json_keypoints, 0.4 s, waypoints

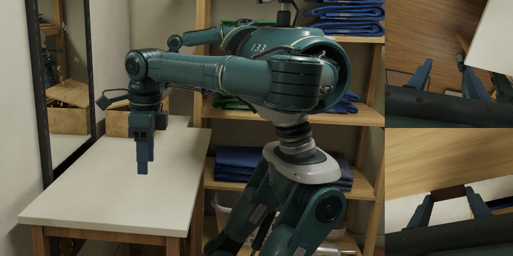R 262 -643 184, 23 -10 -97, -37 -93 0, 60. L 441 258 217, 0 -1 -100, -30 -95 1, 60. Base. Camera 527 1045 542, -22 -93 -30, -97 22 2
{"right": {"points": [234.1, -631.8, 300.1, 276.7, -606.1, 183.8, 247.1, -680.4, 184.0]}, "left": {"points": [441.0, 258.9, 337.0, 428.8, 219.8, 217.4, 452.7, 295.7, 216.6]}, "base": [0.0, 0.0, 0.000]}

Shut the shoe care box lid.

{"right": {"points": [232.9, -629.8, 280.2, 272.7, -605.0, 163.0, 244.4, -677.5, 163.9]}, "left": {"points": [441.1, 258.8, 336.9, 428.9, 219.8, 217.3, 452.8, 295.7, 216.6]}}
